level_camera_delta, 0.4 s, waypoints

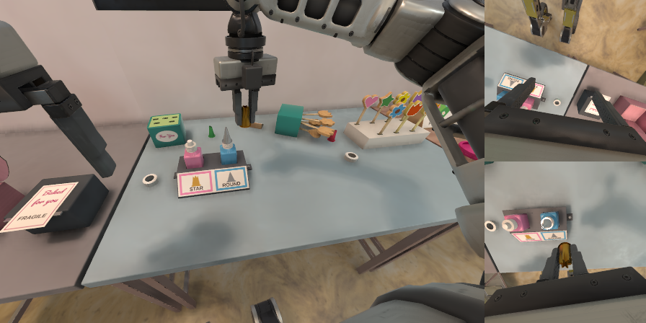R 6 177 347, 0 100 -1, 94 0 33, 21. L -212 123 115, 0 100 0, -96 0 -28, 110. Base. Head -16 42. Camera 378, 0 67 74, 100 0 0

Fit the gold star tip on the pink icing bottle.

R400493510501500501495 L500500500500500500500 B500500500
